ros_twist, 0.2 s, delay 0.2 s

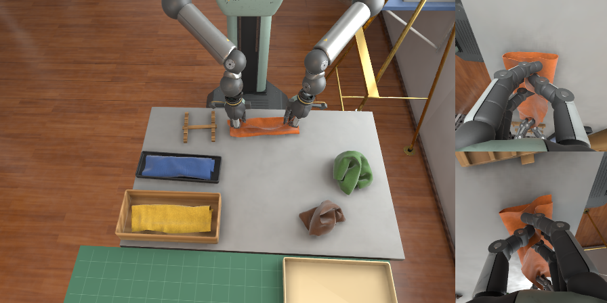R 609 -29 814, -8 8 -99, -100 0 8, 0, tips 0 -3 144, 23 -6 143, 0 13 150, -23 -7 143. L 595 180 811, -6 -20 -98, 100 0 -6, 0, tips 0 4 145, 23 7 143, 0 -11 150, -23 5 143. Base. Camera 1421 11 1870, -54 -6 -84, -5 100 -4

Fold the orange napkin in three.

right_twist: {linear: {x: 0.002, y: -0.001, z: -0.005}, angular: {x: 0.00, y: 0.00, z: 0.00}}
right_gripper: {position: 0.000}
right_thumb: {thumb_x: 0.000, thumb_y: 0.000, thumb_z: 0.000}
right_index: {index_x: 0.000, index_y: 0.000, index_z: 0.000}
right_middle: {middle_x: 0.000, middle_y: 0.000, middle_z: 0.000}
right_ring: {ring_x: 0.000, ring_y: 0.000, ring_z: 0.000}
left_twist: {linear: {x: 0.006, y: -0.001, z: 0.000}, angular: {x: 0.00, y: 0.00, z: 0.00}}
left_gripper: {position: 0.000}
left_thumb: {thumb_x: 0.000, thumb_y: 0.000, thumb_z: 0.000}
left_index: {index_x: 0.000, index_y: 0.000, index_z: 0.000}
left_middle: {middle_x: 0.000, middle_y: 0.000, middle_z: 0.000}
left_ring: {ring_x: 0.000, ring_y: 0.000, ring_z: 0.000}
cmd_vel: {linear: {x: 0.000, y: 0.000}, angular: {z: 0.00}}
